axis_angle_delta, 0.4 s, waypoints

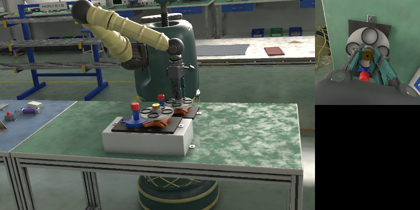R 589 -28 102, 0 0 -100, 84 -54 0, 25. Base. Camera 2404 -278 721, -94 7 -34, 11 99 -9

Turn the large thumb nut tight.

position: 0.0 0.0 0.1; rotation: 0.00 0.00 -1.00 47.8; gripper: 0.0
base: 0.0 0.0 0.0
